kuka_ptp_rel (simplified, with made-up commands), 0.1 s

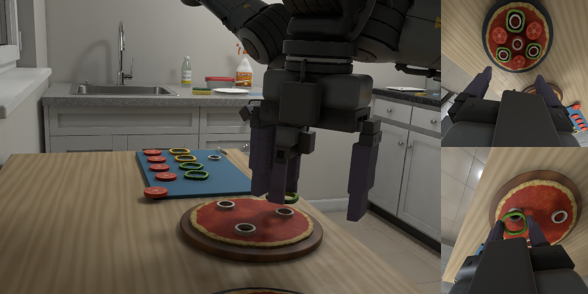R joints 61 9 -118 105 -66 -36 51, 214 -24 925, 0 0 -100, 71 70 0, 52. L joints -13 16 -11 123 38 -111 18, 333 280 1034, 0 0 -100, 64 -77 0, 94. Torso joints 725. Base. Camera 543 667 1180, -28 -93 -23, -96 28 4

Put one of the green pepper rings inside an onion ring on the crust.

R: PTP_REL {A1 -0.30, A2 -0.39, A3 -0.05, A4 -0.56, A5 0.17, A6 -0.06, A7 -0.14}
R: GRIP(50.3)
